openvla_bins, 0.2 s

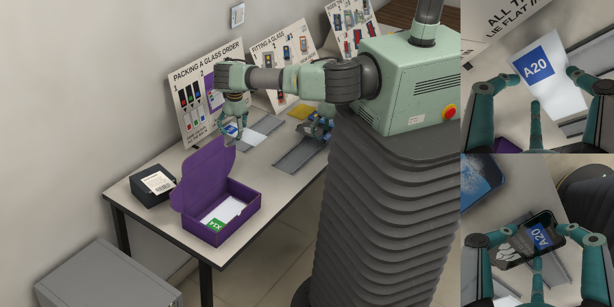R 367 -77 1914, 0 80 60, -14 59 -79, 73, tips 0 -44 146, 38 21 146, -40 24 146. L 17 -85 1927, 0 80 60, 61 -47 63, 76, tips 0 60 146, 31 -23 146, -32 -22 146. Base. Camera 1134, 0 -80 -60

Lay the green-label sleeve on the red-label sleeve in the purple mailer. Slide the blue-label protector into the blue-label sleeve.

128 128 128 128 128 128 105 128 128 128 128 128 128 128 128 128 131 124 122 128 128 128 107 128 125 128 126 130 128 131 129 128 128 128 128
